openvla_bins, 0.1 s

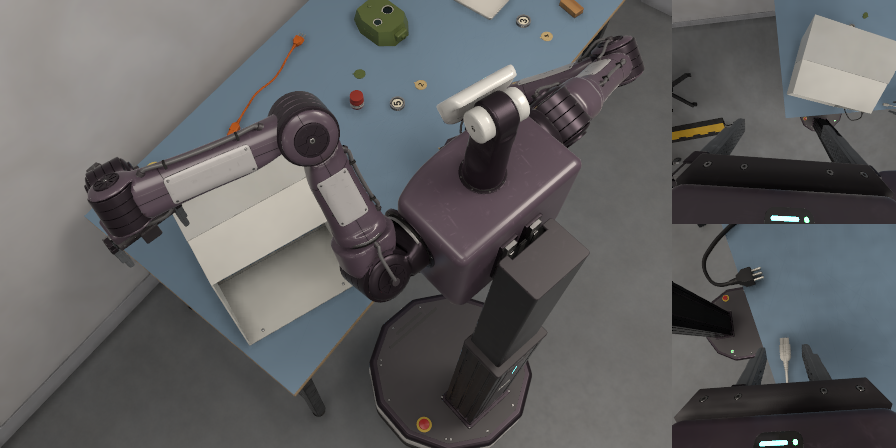R 304 -114 1851, -27 61 74, -57 -72 39, 50. L -324 28 1235, 8 43 90, 77 -60 22, 110. Base. Camera 1700, -7 -42 -90

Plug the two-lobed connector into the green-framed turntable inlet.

129 130 135 127 126 130 116 128 128 128 128 128 128 255 128 128 128
